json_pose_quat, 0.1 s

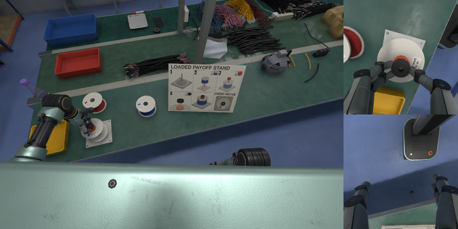R 197 -248 143, 0 0 -100, 0 100 0, 126, tips 0 -75 146, 12 74 147, -12 74 147. L 397 451 126, 0 0 -100, -89 -45 0, 29, tips 0 25 144, 12 -23 146, -12 -19 145. Base. Camera 113 4 842, 45 1 -89, 2 -100 0
{"right": {"position": [0.197, -0.248, 0.143], "rotation": [0.000, 0.000, 1.000, -0.002], "gripper": 0.126, "thumb": [0.000, -0.075, 0.146], "index": [0.012, 0.074, 0.147], "middle": [-0.012, 0.074, 0.147]}, "left": {"position": [0.397, 0.451, 0.126], "rotation": [0.001, 0.851, -0.524, -0.001], "gripper": 0.029, "thumb": [0.000, 0.025, 0.144], "index": [0.012, -0.023, 0.146], "middle": [-0.012, -0.019, 0.145]}, "base": [0.000, 0.000, 0.000]}

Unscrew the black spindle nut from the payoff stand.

{"right": {"position": [0.197, -0.249, 0.143]}, "left": {"position": [0.398, 0.447, 0.126], "rotation": [0.001, 0.950, -0.311, -0.001], "gripper": 0.014, "thumb": [0.000, -0.003, 0.132], "index": [0.012, 0.000, 0.137], "middle": [-0.012, 0.002, 0.137]}, "base": [0.000, 0.000, -0.001]}
